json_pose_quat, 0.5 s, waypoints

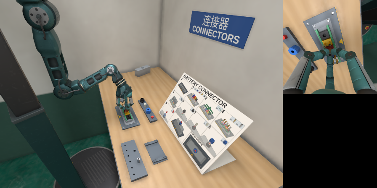R 309 -172 875, 1 1 -100, -28 96 0, 7, tips 0 -11 152, 10 6 152, -11 7 152. Base. Camera -83 -735 1432, 56 60 -56, 72 -69 -2
{"arm": {"position": [0.309, -0.172, 0.875], "rotation": [0.007, -0.140, 0.990, 0.003], "gripper": 0.007, "thumb": [0.000, -0.011, 0.152], "index": [0.010, 0.006, 0.152], "middle": [-0.011, 0.007, 0.152]}, "base": [0.000, 0.000, 0.000]}

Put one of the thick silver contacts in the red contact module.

{"arm": {"gripper": 0.014, "thumb": [0.000, -0.015, 0.152], "index": [0.013, 0.008, 0.152], "middle": [-0.015, 0.008, 0.152]}}
